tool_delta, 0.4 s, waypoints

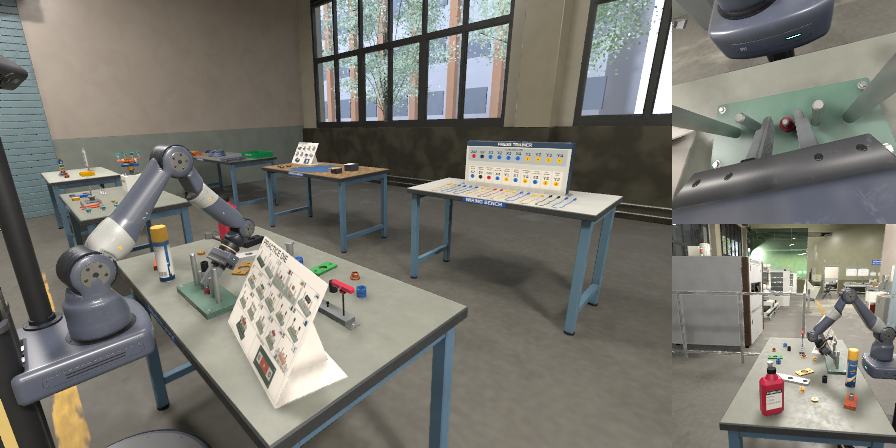R -458 523 1111, -48 70 -54, -75 0 66, 30. Base. Camera 580, -1 29 96, 100 4 0

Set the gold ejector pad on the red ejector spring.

R515516422506488486500 B500500500
